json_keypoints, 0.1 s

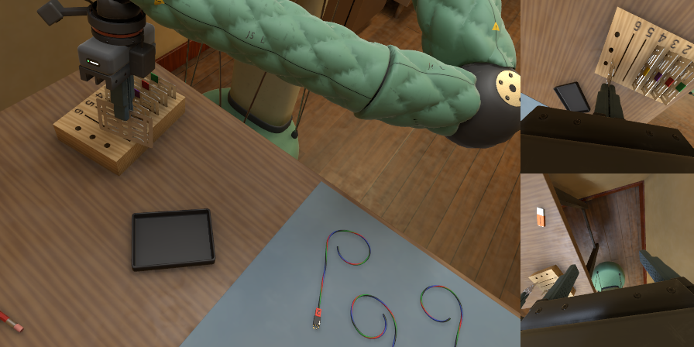R 822 -170 239, 0 0 -100, 0 -100 0, 110. L 685 212 115, 14 9 -99, -95 -28 -16, 0. Camera 953 578 581, -55 -25 -80, -60 79 16
{"right": {"points": [822.3, -169.6, 358.7, 822.1, -104.8, 238.6, 822.1, -234.8, 238.8]}, "left": {"points": [668.3, 201.0, 233.5, 675.5, 208.7, 113.5, 694.8, 214.5, 116.8]}}

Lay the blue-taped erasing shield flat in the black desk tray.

{"right": {"points": [822.3, -169.1, 358.7, 822.2, -104.3, 238.6, 822.2, -234.3, 238.8]}, "left": {"points": [673.5, 236.9, 215.4, 696.5, 256.1, 98.8, 713.6, 264.1, 105.2]}}
